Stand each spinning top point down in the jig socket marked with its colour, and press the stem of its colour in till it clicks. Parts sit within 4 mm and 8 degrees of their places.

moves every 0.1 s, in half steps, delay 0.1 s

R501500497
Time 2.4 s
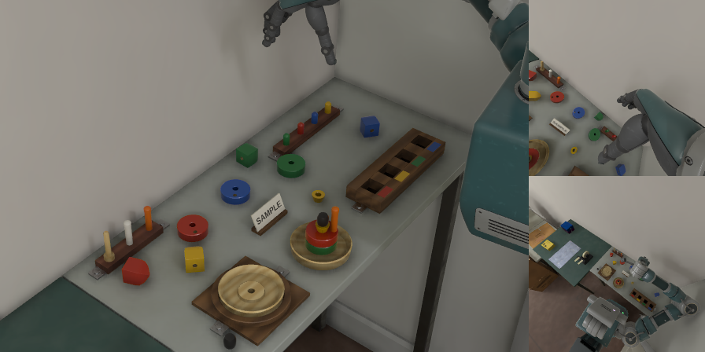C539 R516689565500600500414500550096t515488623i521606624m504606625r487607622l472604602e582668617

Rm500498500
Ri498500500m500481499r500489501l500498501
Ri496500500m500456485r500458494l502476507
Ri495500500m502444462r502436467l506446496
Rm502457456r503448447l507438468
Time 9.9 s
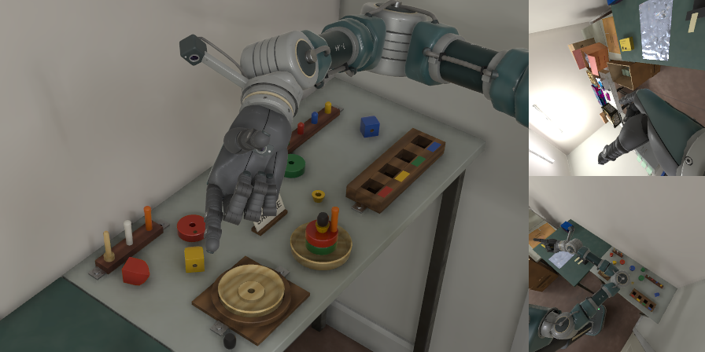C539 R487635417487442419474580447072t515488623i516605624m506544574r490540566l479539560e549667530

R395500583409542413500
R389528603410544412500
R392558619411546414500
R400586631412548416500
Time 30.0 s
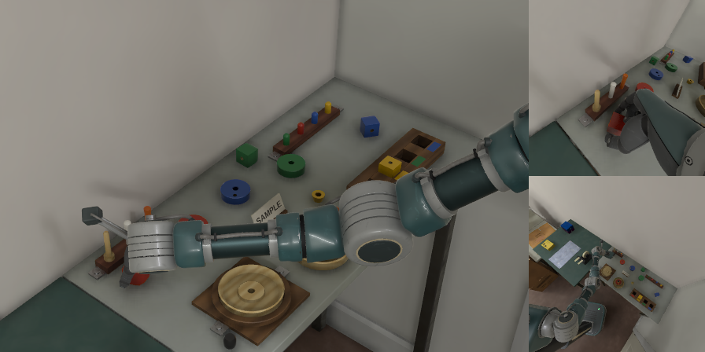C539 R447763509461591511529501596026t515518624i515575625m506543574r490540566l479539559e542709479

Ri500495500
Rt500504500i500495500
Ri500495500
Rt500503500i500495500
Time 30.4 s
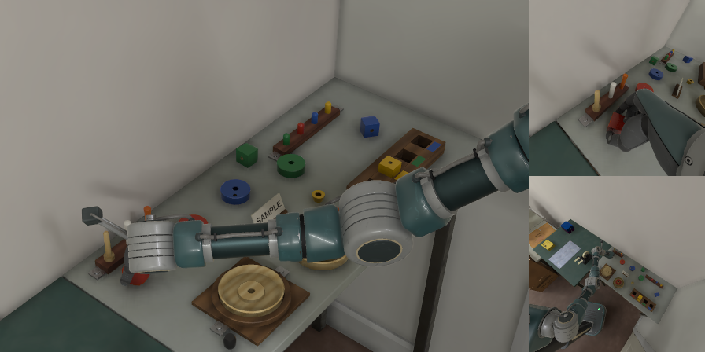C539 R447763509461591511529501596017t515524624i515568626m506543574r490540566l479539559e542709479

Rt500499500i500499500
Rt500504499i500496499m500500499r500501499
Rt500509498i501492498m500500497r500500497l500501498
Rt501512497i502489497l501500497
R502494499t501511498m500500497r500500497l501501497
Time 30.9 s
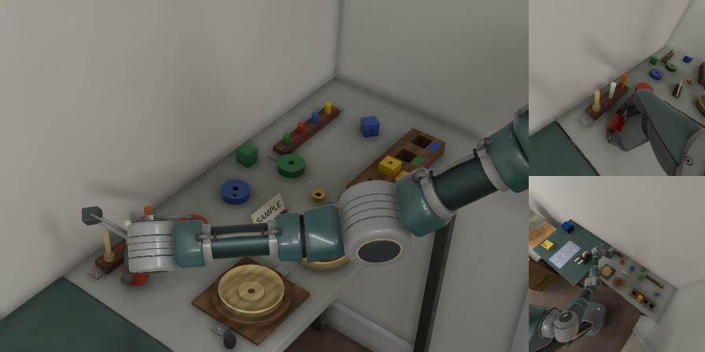C539 R447763509461591511529501596016t515525624i515567625m507543572r490540564l479539557e542709479

R504484499t501511498i501489497m500500497r500500497l501501498
R506480500501496502500m500500497r500500497l501501498
R511486502503486501500m500500497r500500497l500500498
R519494505502476499500m500500497r500500497l500500498
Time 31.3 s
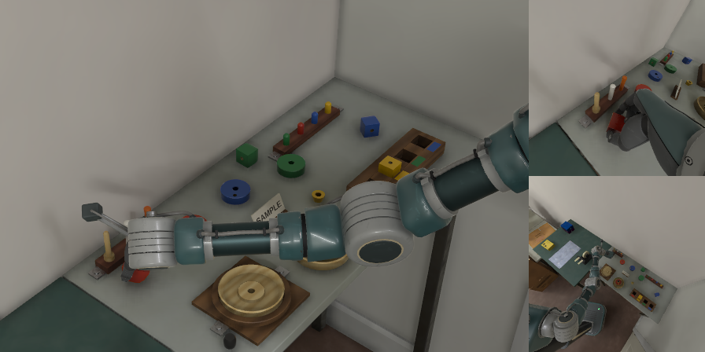C539 R447761510460591510525501597015t515525624i515567625m507543568r490540561l479540555e545712481

R529496508502470499500
R534498510500466500500m500500497r500501497l500501498
R537498512500464500500
R535498514500464500500e563526553
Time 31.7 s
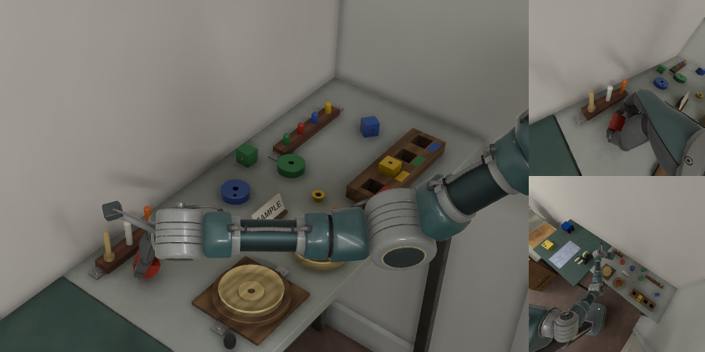C539 R454760512459591501502500600015t515525624i515567625m507544565r490541558l479541552e558720488

R537498513500464500500m500501498r499501499l500501499
R537500512500464500500
R537498512500464500500
R535498512500464500500m500501499r500501499
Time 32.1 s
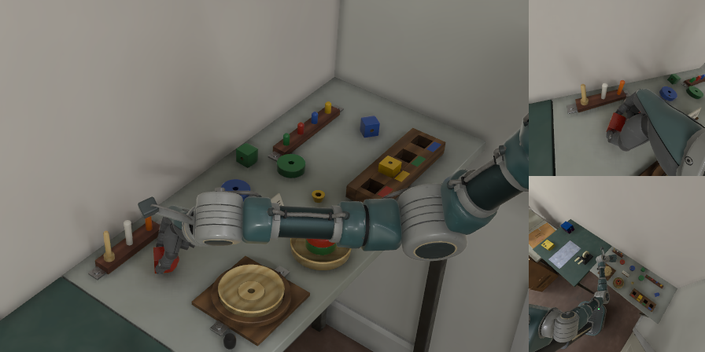C539 R460761514460591492480500598016t515525624i515567625m507544563r490541557l478542551e571724499

R535498512500464500500
R535500512500464500500
R535500512500464500500
R535502512500464500500
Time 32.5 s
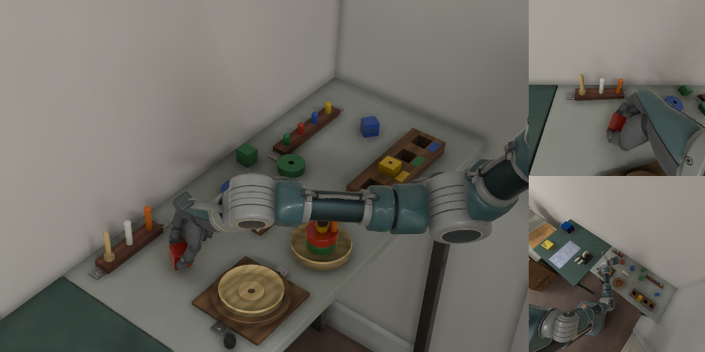C539 R468761517464591481453499588016t515525624i515567625m507545563r490542556l478542551e582723509

R535506512498464501500
R530508510498466501500
R523508508500472500500
R514508503500482500500
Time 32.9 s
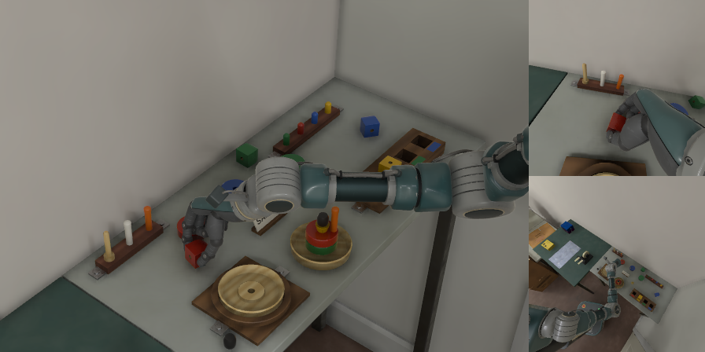C539 R474763519469591473433500575016t515525624i515567625m507545563r490542556l478542551e590719518

R506504500500490500500
R504502499
hold
hold
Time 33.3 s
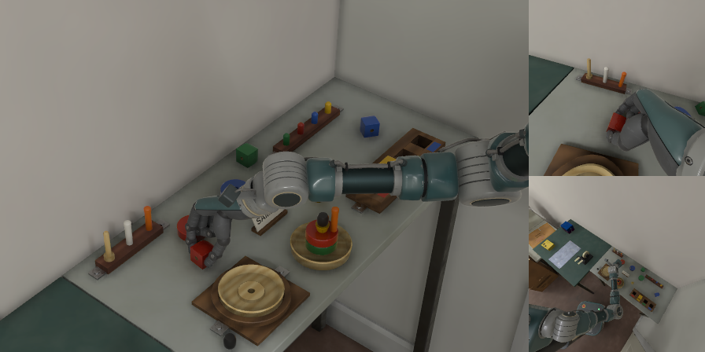C539 R475763520470591472430500571016t515525624i515567625m507545563r490542556l478542551e591718519

hold
Rt500506499i501495499
Rt500499500i500499500
Ri500501500
Rt500498500i500502500
Rt500498500i500502500
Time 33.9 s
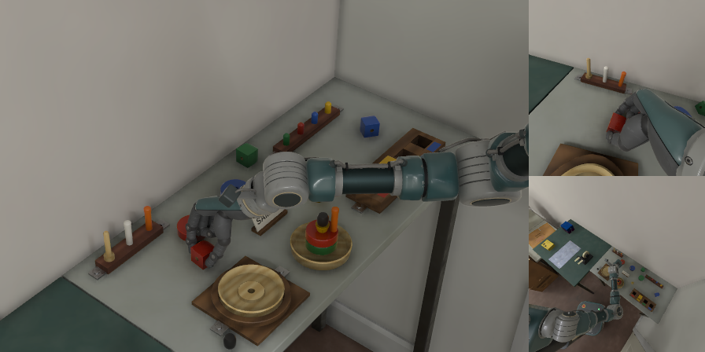C539 R475764520470591472430500572019t515523624i515569625m507545563r490542556l478542551e591718519

Rt500497500i500503500
Rt500496500i500505500m500499504r500500503l500499501
Rt500497500m500498507r500499504l501497503
Ri500503500m500499508r500497505l501498505
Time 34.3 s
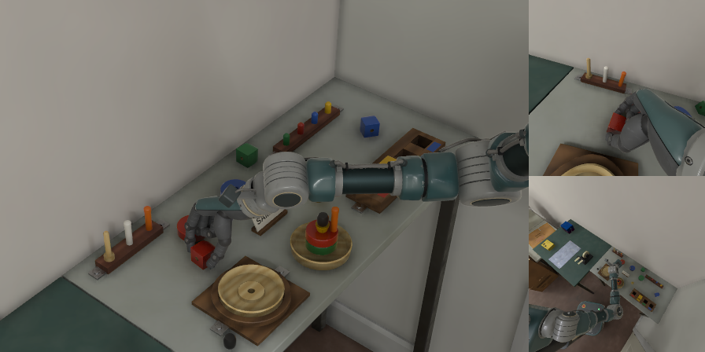C539 R475763520470591472430500572025t515519624i515574625m507544568r490541559l479540553e591718519

Rm500499507r500499506l500499503
R500498496506500493500i500501500l500500502
R498498494517500483500m499500503r500501503l500500502e470492501
R495496491525500475500r500500502
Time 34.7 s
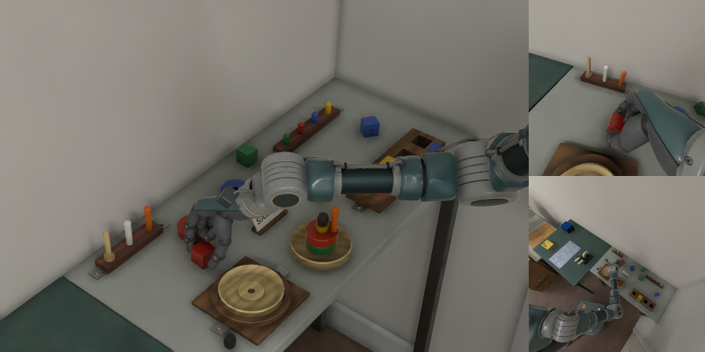C539 R475764519478595479430500571025t515519624i515575625m506543573r490541564l478539557e589718519

R495496493528502472500r500500502
R497498493528502472500m500500501l500500502
R497498493528500472500r500500501
R497498493527500470500
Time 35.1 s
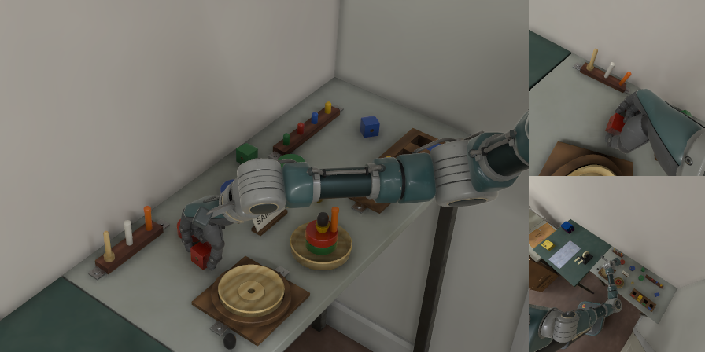C539 R475764519497600498430500572026t515519624i515575625m506543574r490540566l478539559e578717517

R495498493527500470500l501500501
R495498493528500472500
R495500493526502473500
R497500493526502473500
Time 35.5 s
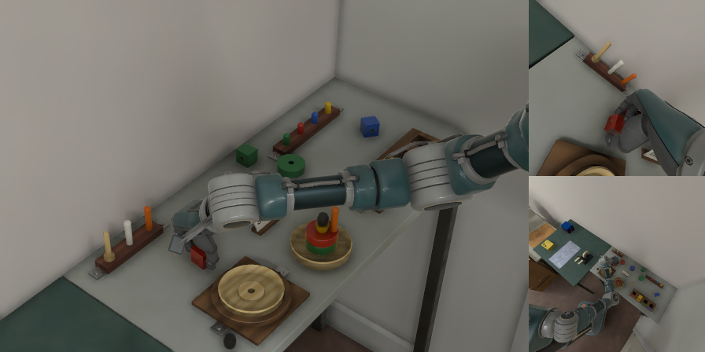C539 R474764519515598514431500572026t515519624i515575625m506543574r490540566l479539559e567715512

R497500493528500472500
R496500491528500472500
R495502491528500472500
R495502493528502472500
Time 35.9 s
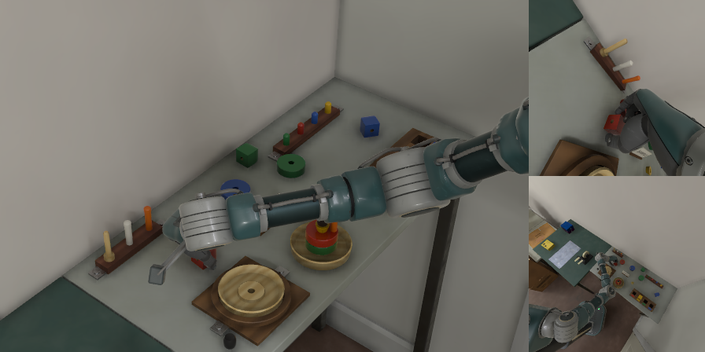C539 R474764518536587535431500573026t515519624i515575625m506543574r490540566l479539559e557712505

R498502494526502473500
R497502493526500473500
R497502493524500474500
R500500494520500479500
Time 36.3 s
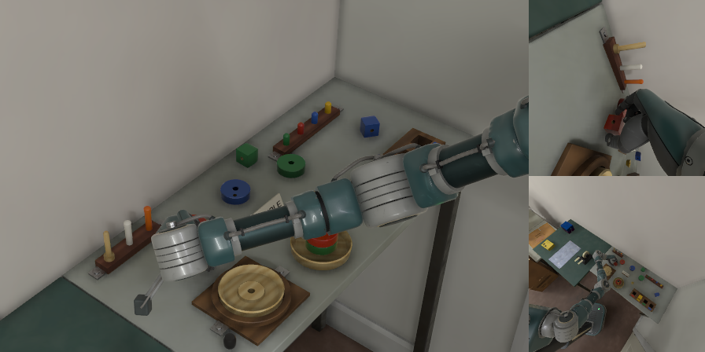C539 R473764518550573547432500573026t515519624i515575625m506543574r490540566l479539559e546708495

R501500497511500489500
R502500499505500496500
hold
hold
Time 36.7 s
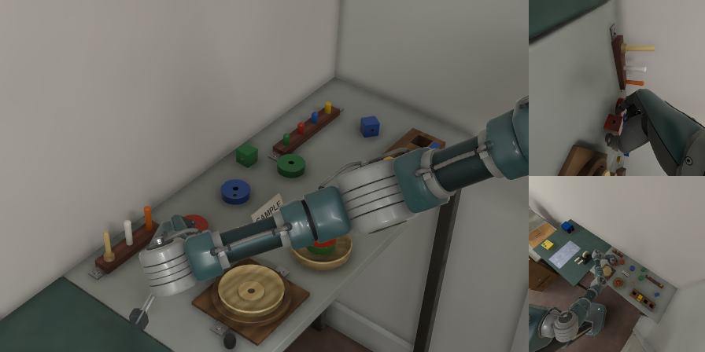C539 R473764518554567551432500573026t515519624i515575625m506543574r490540566l479539559e544707491

R502498495500500500500
hold
R501498497
R502498499
Rt500505500i500495500
hold
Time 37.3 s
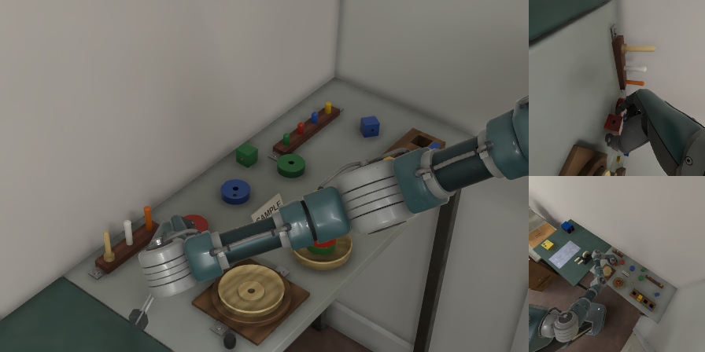C539 R473764518554567551432500573025t515519624i515574625m506543574r490540566l479539559e544707491

Ri500495500
Rt500504500i500495500
Ri500495500
Rt500503500i500495500
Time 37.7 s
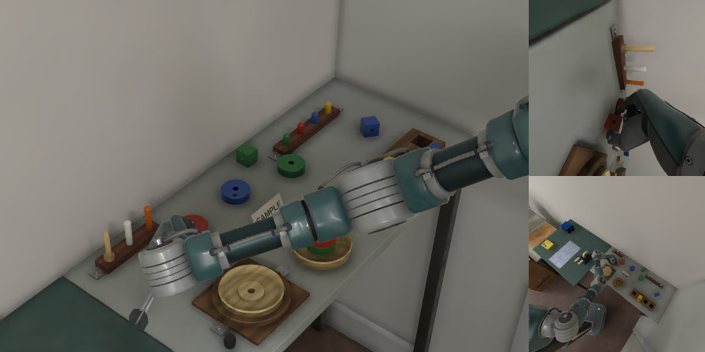C539 R473764518554567551432500573017t515524624i515569626m506543574r490540566l479539559e544707491

Rt500501499i500497499
Rt501506498i501494498m500500498r500500498l500500499
Rt501511497i501490497m500500497r500500497l500500497
Rm500500497
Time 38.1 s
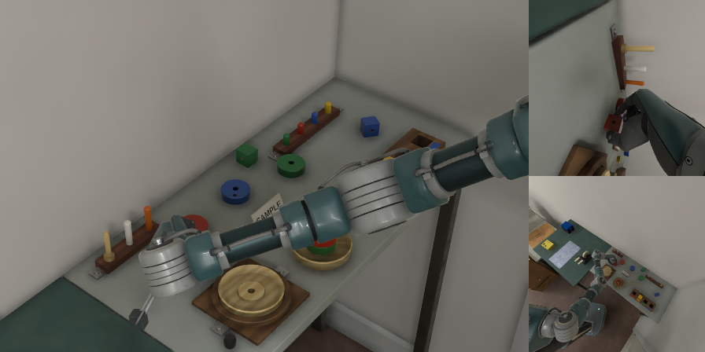C539 R473764518554567551432500573016t515525624i515567625m506543573r490540565l479539558e544707491

R501494497i501490498m500500497r500500497
R501484497m500500497r500500497l501501498
R507466502497504503500m500500497l501501498
R518450508493510509500m500500497r500500497l501501498
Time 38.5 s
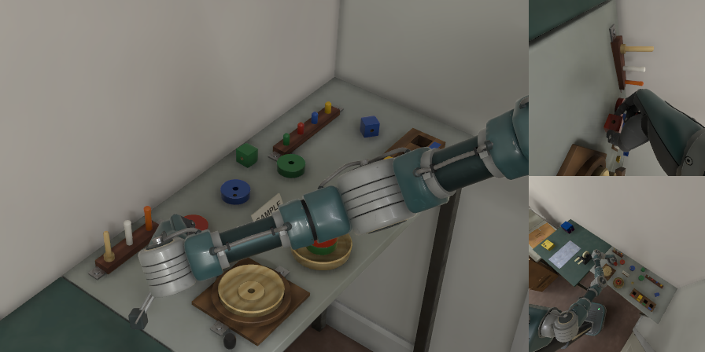C539 R474761518554568550432500574015t515525624i515567625m506543569r490540561l479540555e544707493

R531440518489518515500m500500497r500500497l500500498e527498558
R542436525486522518500
R548440529485526521500m500500497r500501497l500500498
R553456531485526523500
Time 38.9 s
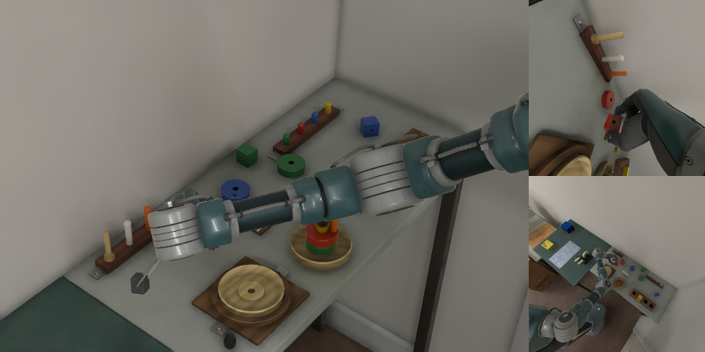C539 R481750522551579535444500583015t515525624i515567625m506543566r490540558l479540553e552708506

R555474532486526525500
R557488532486526525500m500501498r499501499l500501499
R556492530488526524500
R555494530490526525500
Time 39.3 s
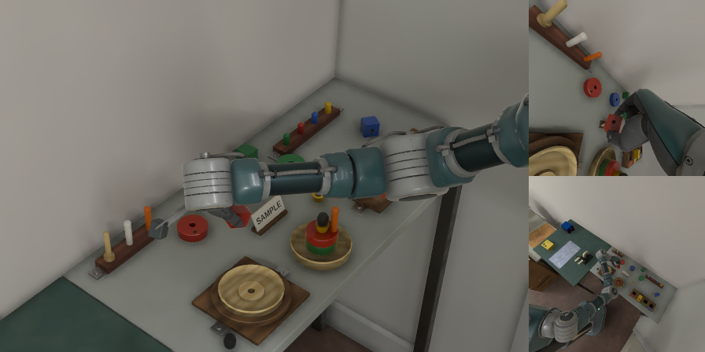C539 R491747528542589519458500591016t515525624i515567625m506544563r490541557l479541552e565711514

R555496530490526525500r500501499l500501499
R557498532491526527500
R556498530493526526500
R558498529496526527500e571510522
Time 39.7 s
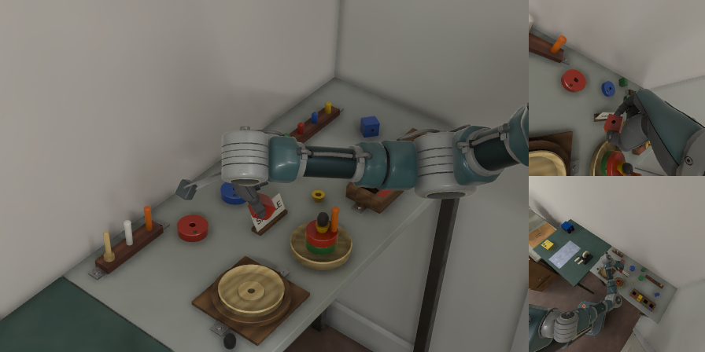C539 R501747534526596506475500597016t515525624i515567625m506544563r490542556l478542551e579715519

R556498528496526527500
R556498530497526527500
R556498528498526529500
R558498527500524528500
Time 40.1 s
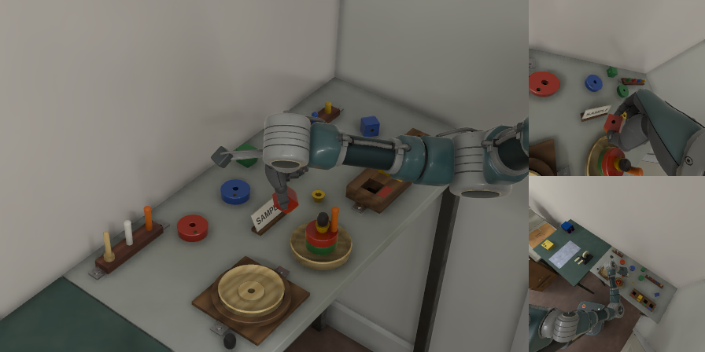C539 R513747541505600500496500600016t515525624i515567625m506544563r490542556l478542551e594717522

R558498527502524527500
R558498527502526527500
R557500525504526528500
R557500525504526528500e576502486
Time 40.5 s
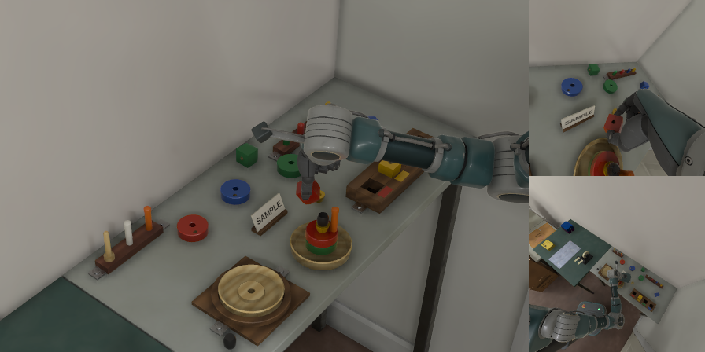C539 R524747547485599502515500599016t515525624i515567625m506544563r490542556l478542551e610719520

R557500525506526528500e575502482
R555500526508526527500e570504477
R556502523510524526500
R554500524510524526500
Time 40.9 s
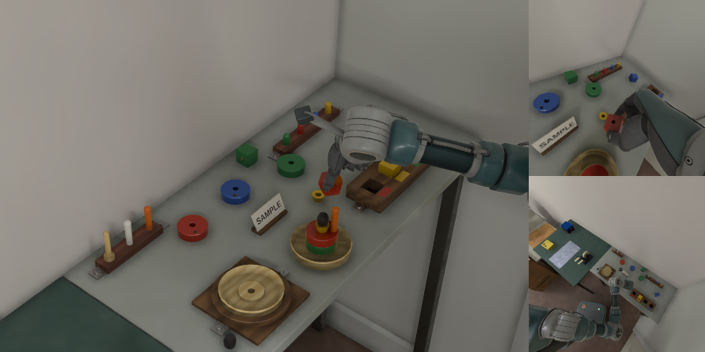C539 R535747553467594511532500595016t515525624i515567625m506544563r490542556l478542551e625720515

R556500523512526525500
R554500524513526527500
R554504524514526525500e551504455
R552506523516526524500e545504455
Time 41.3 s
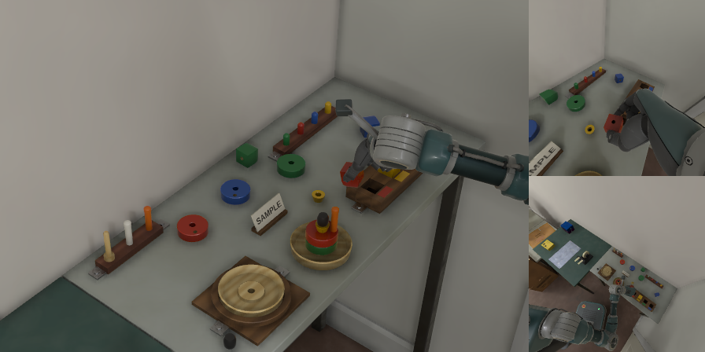C539 R546747559454585526549500587016t515525624i515567625m506544563r490542556l478542551e636721506

R543510518515524522500e535506457
R532516511514518518500
R520516507509512512500
R510510503505508507500
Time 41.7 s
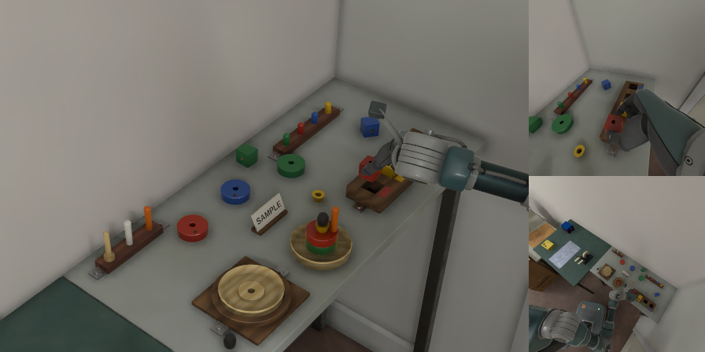C539 R553749563448576539560500580016t515525624i515567625m506544563r490542556l478542551e642722498

R503504501
hold
hold
hold
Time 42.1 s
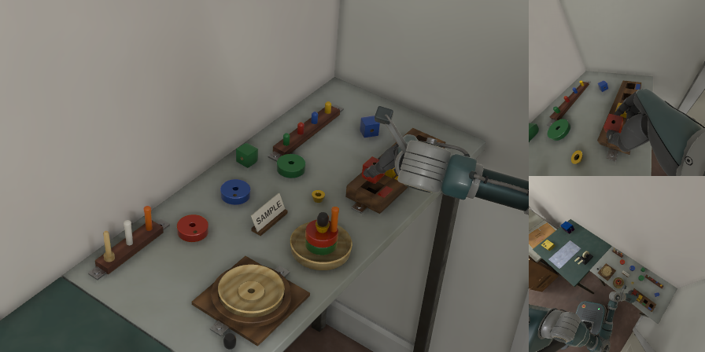C539 R553750564447574541562500578016t515525624i515567625m506544563r490542556l478542551e642723497

R501498497
R501500497
R502512499497500499500
R501524502
R500528500497500499500t500510498m500501500r500501500
R501526497
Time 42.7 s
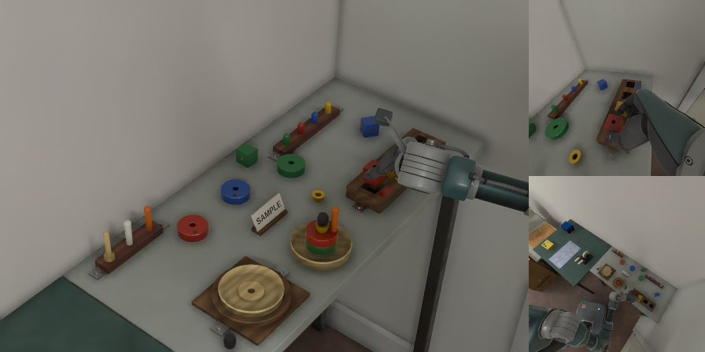C539 R554753564448575540562501578016t515525624i515567625m506544563r490542556l478542551e641723496

R501522497
R501518497
R499512498e500498504
R499508498
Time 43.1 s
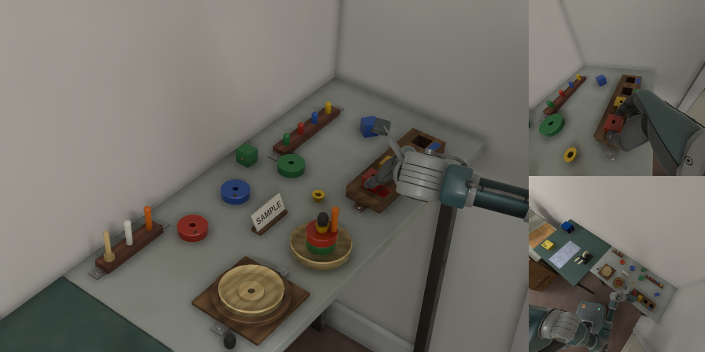C539 R554758564448575540562501578016t515525624i515567625m506545563r490543556l478542551e641724495

R500506500
hold
hold
hold
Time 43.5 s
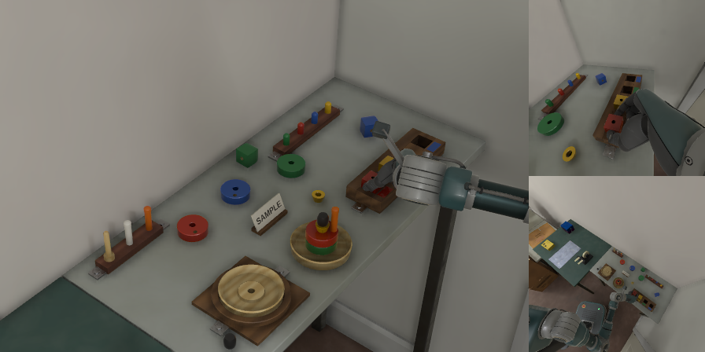C539 R554759564448575540562501578016t515525624i515567625m506545563r490543556l478542551e641723496

hold
Rt500505499i501495499
Rt499500500i500500501
Rt500499500i500501500
Rt500498500i500502500
Rt500498500i500502499
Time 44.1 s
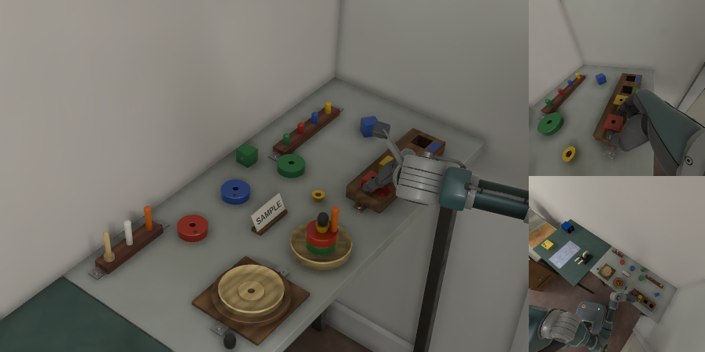C539 R554759564448576540562501578019t515523624i515569626m506545563r490543556l478542551e641723496

Rt500497500i500503500
Rt500495500i500506500m500499504r500498503l500498503
Rm500498507r500497504l500499503
Rm500498507r500498507l501498506
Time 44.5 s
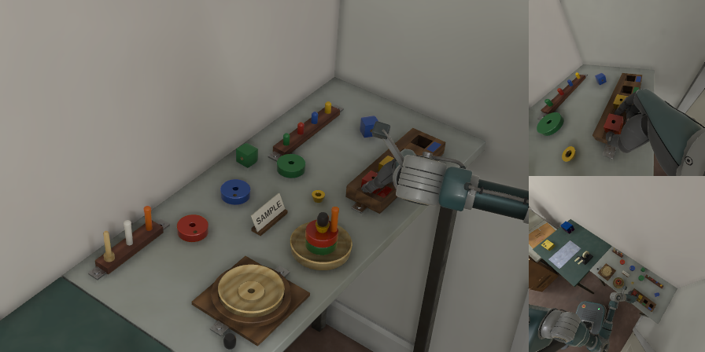C539 R554759564448576540562501578024t515520624i515573625m506545565r490542557l478541552e641724496

Rm500499507l500500504
R499488498m500500505r500499503l500500503
R499468498r500500502l500500502
R500454506501504497500r500500502
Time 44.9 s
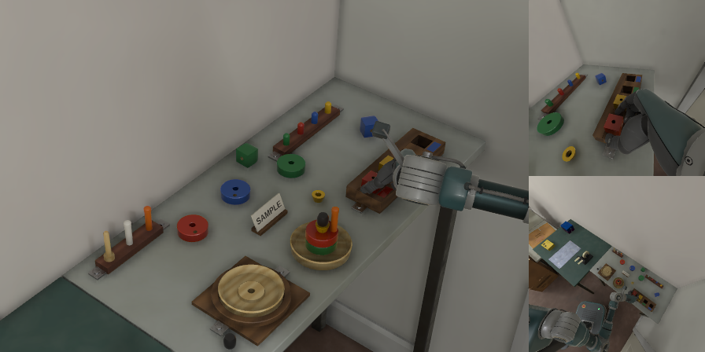C539 R554757564448575540562501578026t515518624i515575625m506543573r490540563l478540557e641723496

R500452523500514496500r500500502e474502527
R499462548498524494500r500500502l500500501e450506538
R498474572495530493500e434508545
R501488587493532492500t500500501e424504548
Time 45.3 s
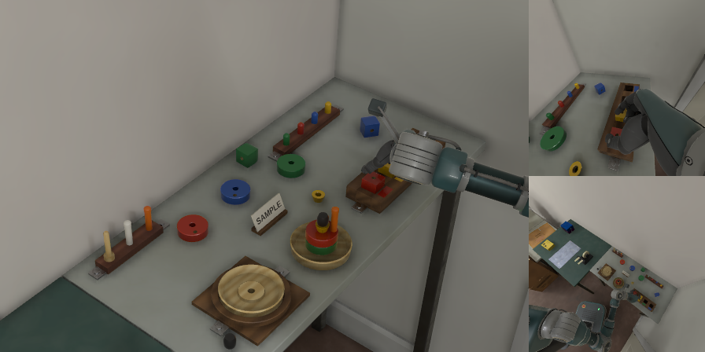C539 R554749573457578545573500569027t515518624i515575625m506543574r490540566l478540559e632724503

R502492595493534494500l501499501e421498552
R505496597492534495500e419492552
R506498599492534495500e416484554
R505504597492534495500e414476555
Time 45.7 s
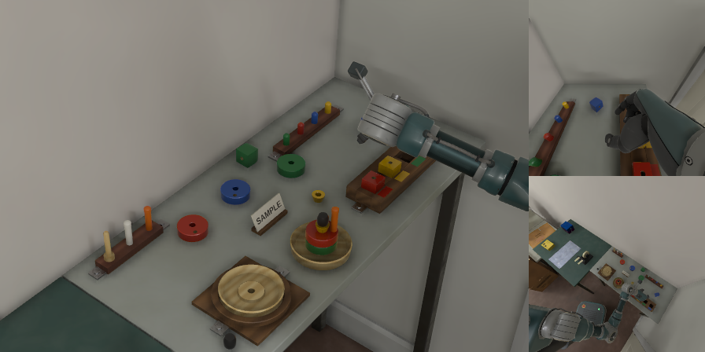C539 R555748594472583549587500550027t515518625i515575625m506543574r490540566l479539560e616723513

R504512593492534497500e411470553
R504518578494532496500
R504522556495526498500
R504520533496518500500
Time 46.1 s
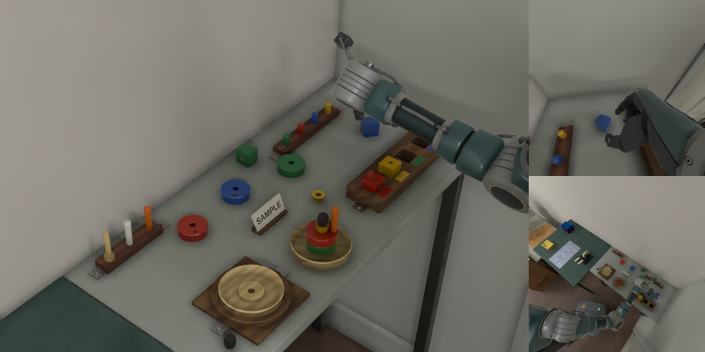C539 R556753611485586549596500530027t515518625i515575625m506543574r490540566l479539560e600717522

R504510516497510499500
R502502506
hold
hold
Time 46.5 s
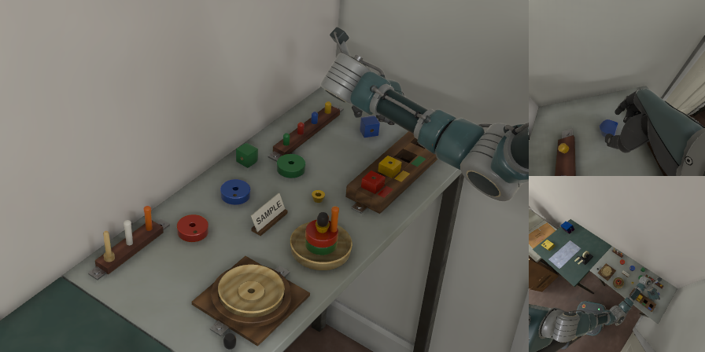C539 R556754613488587548597500525027t515518625i515575625m506543574r490540566l479539560e596716524

hold
hold
hold
R500498496
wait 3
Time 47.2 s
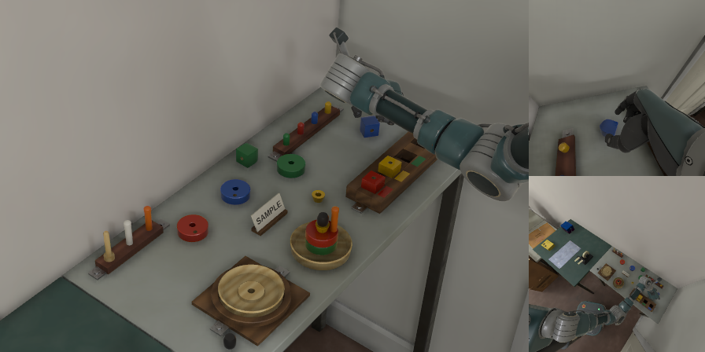C539 R556754613488587548597500525027t515518625i515575625m506543574r490540566l479539560e596716523

R503522497501500502500
R505542496499500503500
R505550496
R502538499
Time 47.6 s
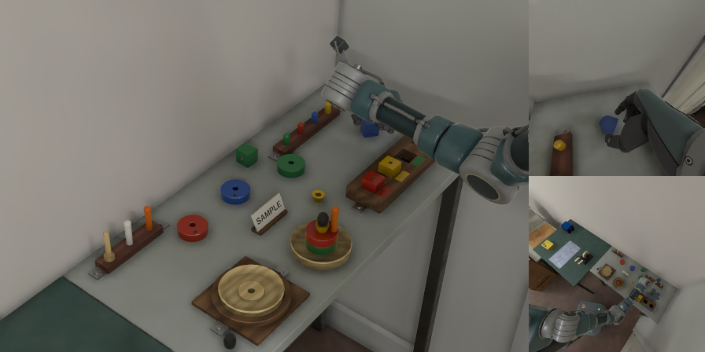C539 R556761613487587548597501525027t515518625i515575625m506543574r490540566l479539560e595717522

R501524497
R501510497
hold
hold
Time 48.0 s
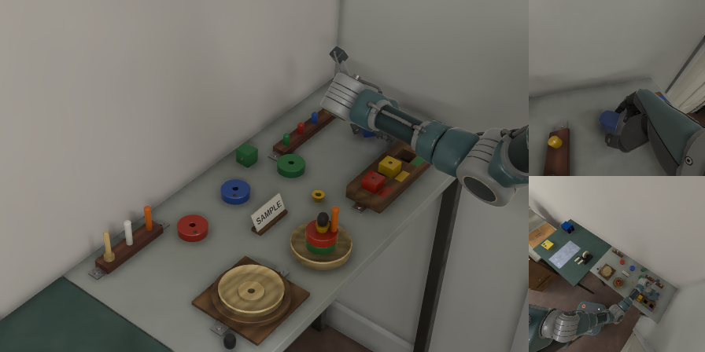C539 R556765613487587548597501525027t515518625i515575625m506543574r490540566l479539560e594717522

hold
Rt501506500i500495500
hold
Rt500506500i500495500
Rt500505500i500495500
Rt500505500i500495500
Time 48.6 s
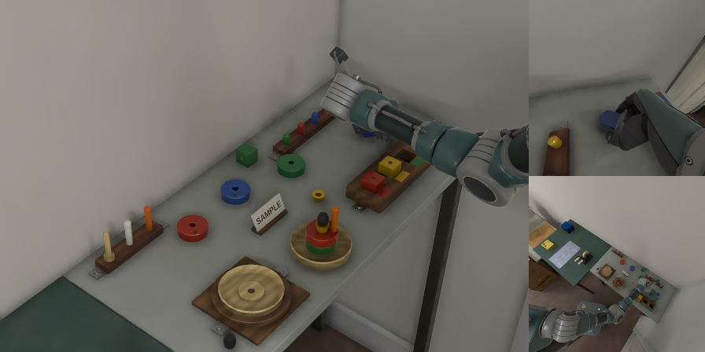C539 R556765613487587548597501525018t515524625i515571626m506543574r490540566l479539560e594717522

Rt500505500i500494500
Rt500504499i500496499
Rt500508498i501492498m500500498r500500498l500500498
Rt501512496i502488496m500500497r500500497
Rm500500497l501500497
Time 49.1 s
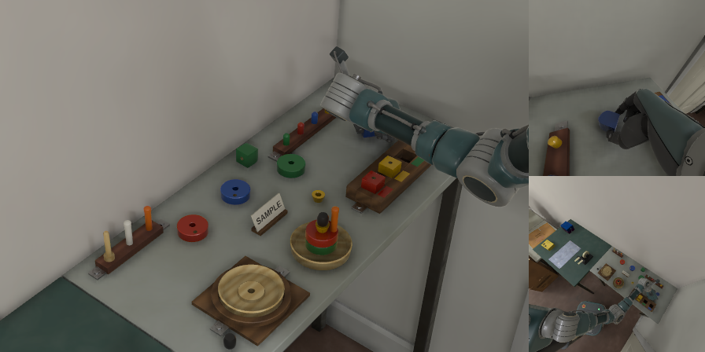C539 R556765613487587548597501525015t515526625i515568625m506543572r490540565l479539558e594717522

R501494497t501513497i501488497m500500497r500500497
R503484497m500500497r500500497l501501497
R504468499497496499500m500500497
R506450498492488497500m500500497r500500497l500500498
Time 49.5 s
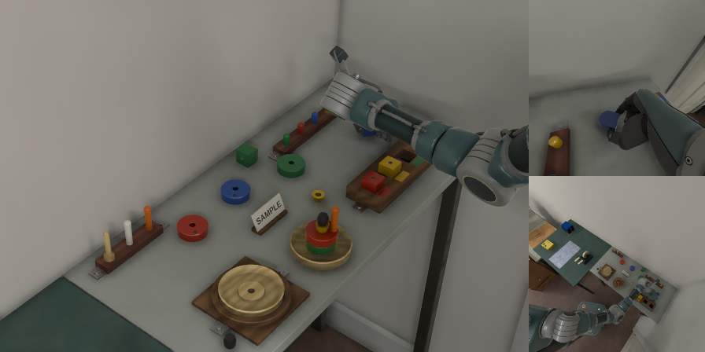C539 R556763613487587548597501525014t515527624i515568625m506543569r490540562l479540555e595717522

R507438497487480494500i502487497m500500497r500500497l500500498e532486522
R511434496482472492500e540482525
R512444493479468491500m500500497r500501497l500501498e536480522
R512460493479468489500e531480518
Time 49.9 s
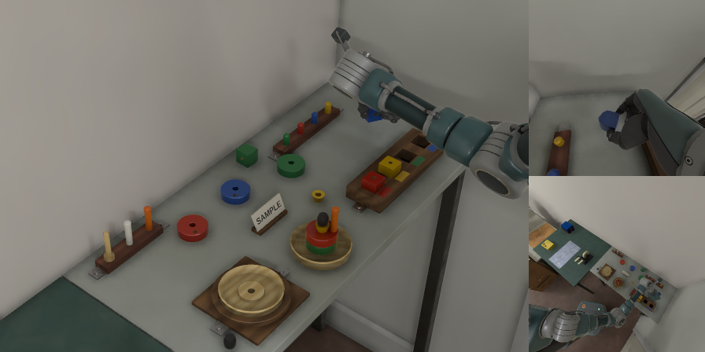C539 R558751612484592536591500540014t515527624i515568625m507543566r491540559l479540553e603714526

R512476493480470488500
R513488495480470488500m500501499r499501499l500501499
R513494495482468488500
R512498493483468485500
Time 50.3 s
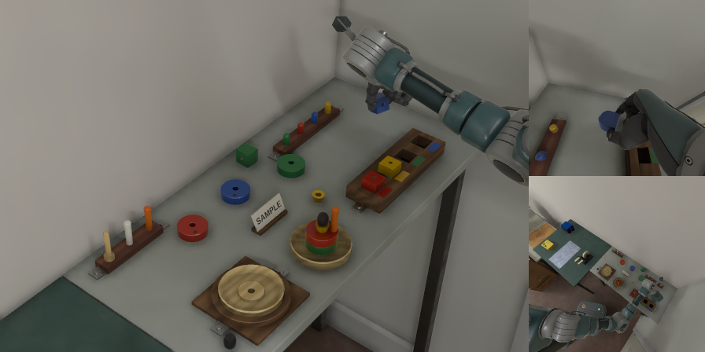C539 R560747611486597519580500560015t515526624i515568625m507544563r490541557l479541552e608711529

R512496493483468485500m500501499r500502499
R512498493483468483500
R512496493485468482500
R512498491486468482500
